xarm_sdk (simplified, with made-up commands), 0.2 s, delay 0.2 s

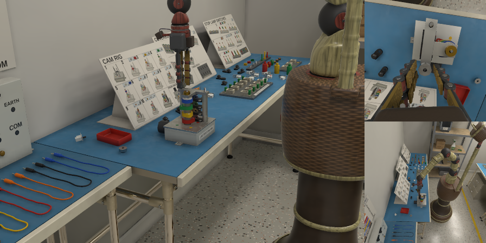R 532 206 197, -1 0 -100, -10 99 0, 36. Base. Camera -111 1580 615, 40 -85 -35, -91 -42 -2
arm.set_servo_cartesian([531.8, 205.8, 196.6, -179.9, -0.7, -174.0])
arm.set_gripper_position(232)
base.move(0.0, 0.0, 0.0)

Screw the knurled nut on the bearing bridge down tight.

arm.set_servo_cartesian([531.8, 205.6, 196.4, -180.1, -0.8, -174.0])
arm.set_gripper_position(116)
base.move(-0.1, 0.2, 0.0)
